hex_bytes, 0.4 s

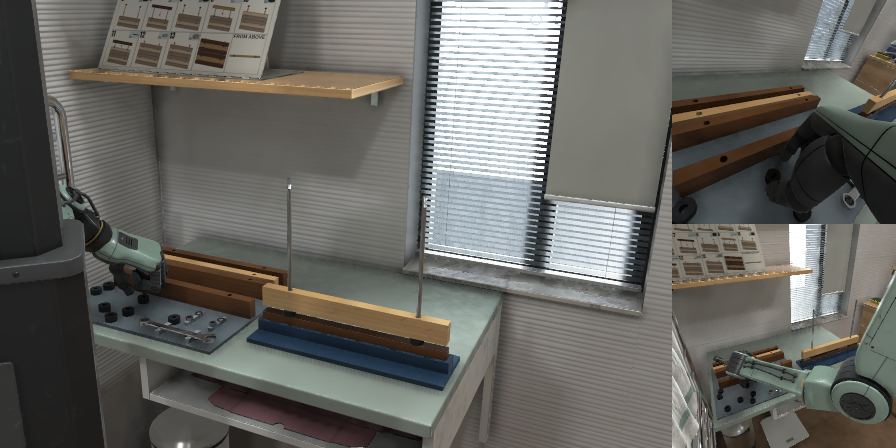R -395 556 1250, -8 93 35, 98 0 22, 19, tips 20 29 149, 20 83 150, 8 52 89, -13 48 80. Base. Camera 1342, 0 31 95, 100 -1 0

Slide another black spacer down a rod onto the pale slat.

7E77FC8DC800800800E6E7FE85E8008097B2801800800800800800800800800800
